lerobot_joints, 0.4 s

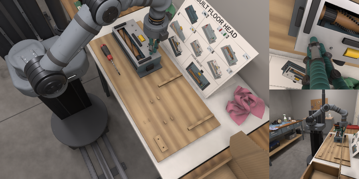R joints -14 -83 50 69 -20 73 104, 160 496 99, 0 -1 -100, -47 -88 1, 9. Torso joints 790. Base. Camera 652 127 894, -39 22 -89, 49 87 0
{"j1.pos": -13.9, "j2.pos": -82.6, "j3.pos": 49.9, "j4.pos": 68.8, "j5.pos": -20.1, "j6.pos": 72.6, "j7.pos": 104.4, "grip.pos": 7, "t1.pos": 789.9, "forward.pos": 0.0, "left.pos": 0.0, "turn_left.pos": 0.0}

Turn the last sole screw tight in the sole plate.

{"j1.pos": -11.6, "j2.pos": -84.9, "j3.pos": 51.3, "j4.pos": 65.9, "j5.pos": -20.4, "j6.pos": 74.3, "j7.pos": 158.4, "grip.pos": 0, "t1.pos": 790.0, "forward.pos": -0.1, "left.pos": 0.0, "turn_left.pos": 0.0}
